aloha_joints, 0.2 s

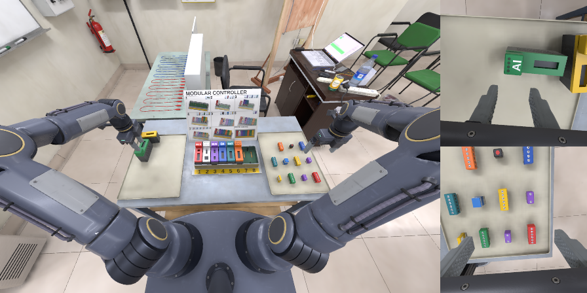R joints 24 18 -9 93 -16 59 -25, 400 -465 180, 0 0 -100, 0 -100 0, 110. L joints 40 33 33 87 -41 66 -86, 487 378 148, 0 -1 -100, 100 -4 0, 42. Torso joints 525. Base. Head -2 54. Camera 45 -3 729, 58 -2 -81, -4 -100 0
[0.701, 0.581, 0.582, 1.525, -0.715, 1.143, -1.502, 0.39, 0.418, 0.314, -0.158, 1.624, -0.286, 1.035, -0.438, 1.00, 0.525, 0.000, 0.000, 0.000, -0.039, 0.949]

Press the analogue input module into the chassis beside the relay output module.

[0.743, 0.618, 0.558, 1.498, -0.737, 1.110, -1.563, 0.39, 0.417, 0.314, -0.158, 1.624, -0.287, 1.035, -0.437, 1.00, 0.525, 0.000, 0.000, 0.000, -0.038, 0.949]
